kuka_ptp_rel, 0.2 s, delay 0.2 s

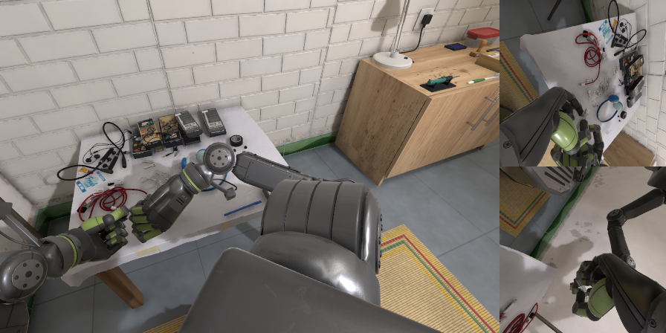R joints -20 44 19 125 98 -58 -129, 399 -260 126, 88 23 -41, -29 95 -9, 16, tips 17 25 106, 17 69 108, 6 44 74, -10 40 66, -22 40 59. L joints 45 -5 -57 84 54 -63 119, 417 -262 135, -28 -95 -14, -51 2 86, 2, tips 18 -34 106, 19 -56 108, 6 -45 64, -10 -42 57, -21 -41 52. Torso joints 10. Camera 53 -76 585, 28 -65 -70, -92 -40 0

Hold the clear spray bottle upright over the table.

R: PTP_REL {A1 -7.28, A2 -1.55, A3 10.62, A4 0.10, A5 2.52, A6 -2.79, A7 5.75}
L: PTP_REL {A1 0.61, A2 0.41, A3 -1.33, A4 0.44, A5 -1.06, A6 1.35, A7 0.21}
L: GRIP(0.0)
L: SET_thumb({thumb_x 0.1, thumb_y -1.0, thumb_z 0.0})
L: SET_middle({middle_x 0.0, middle_y 0.1, middle_z -1.0})
L: SET_ring({ring_x 0.4, ring_y -1.3, ring_z -1.0})
L: SET_little({little_x -0.5, little_y -1.1, little_z -0.9})
